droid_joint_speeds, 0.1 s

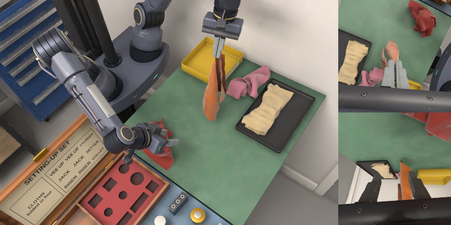R joints -2 24 -23 92 38 66 58, 507 -217 194, 20 66 -72, -98 15 -13, 50. L joints -17 36 19 48 -15 100 -41, 518 43 376, 0 -26 -97, -95 -31 8, 2. Torso joints 525. Camera 889 -548 1091, -41 38 -83, 78 62 -10

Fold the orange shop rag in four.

[-0.04, -0.11, -0.02, 0.24, 0.28, -0.27, 0.33, 0.55, 0.01, 0.02, 0.02, -0.04, -0.02, 0.03, -0.13, 1.00, 0.000]
